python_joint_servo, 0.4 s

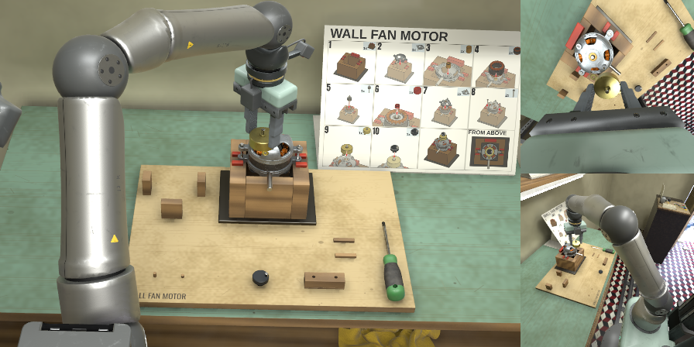R joints -15 34 -58 89 29 73 -1, 521 -219 227, -1 0 -100, -72 -70 0, 48. Torso joints 467. Base. Camera -701 -164 1191, 76 -3 -65, -1 -100 4
arm.servo_j([-0.260, 0.587, -1.005, 1.561, 0.507, 1.282, -0.021])
arm.gripper.move(0.048)
torso.move(0.467)
base.move(0.000, 0.000, 0.000)

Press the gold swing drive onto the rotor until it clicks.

arm.servo_j([-0.156, 0.707, -0.986, 1.324, 0.585, 1.408, 0.116])
arm.gripper.move(0.038)
